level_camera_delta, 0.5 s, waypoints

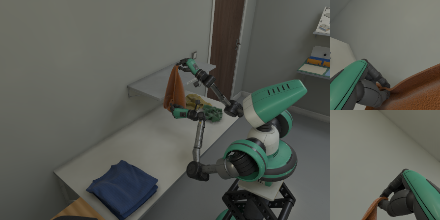R 69 532 1374, -78 22 58, -17 -98 13, 0, tips 15 38 125, 17 51 125, 7 45 63, -10 43 56, -22 42 51. L 34 787 1329, -42 0 91, 91 0 42, 0, tips 11 -39 124, 17 -54 126, 6 -45 62, -10 -43 56, -22 -42 51. Base. Camera 1170, -1 53 85, 100 2 0

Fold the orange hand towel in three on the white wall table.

R500500500t503524490i505476489m500500501r500500500l501500500 L495500498500500500531t504524500i498475498m500502512r500502510l501503509 B500500500
